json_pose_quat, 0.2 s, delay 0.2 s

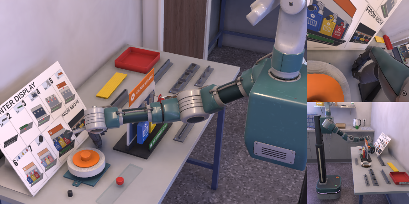R 677 -93 806, -13 -20 -97, 72 -69 5, 7, tips 15 35 124, 24 55 125, 7 59 126, -10 41 60, -21 40 54. Base. Camera -71 1083 1893, 34 -76 -55, -91 -41 0
{"arm": {"position": [0.677, -0.093, 0.806], "rotation": [0.069, 0.915, 0.385, -0.100], "gripper": 0.007, "thumb": [0.015, 0.035, 0.124], "index": [0.024, 0.055, 0.125], "middle": [0.007, 0.059, 0.126], "ring": [-0.010, 0.041, 0.060], "little": [-0.021, 0.040, 0.054]}, "base": [0.000, 0.000, 0.000]}

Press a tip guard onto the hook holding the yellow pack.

{"arm": {"position": [0.677, -0.092, 0.816], "gripper": 0.000, "thumb": [0.017, 0.049, 0.119], "index": [0.023, 0.049, 0.123], "middle": [0.006, 0.050, 0.122], "ring": [-0.010, 0.042, 0.056], "little": [-0.021, 0.041, 0.052]}}
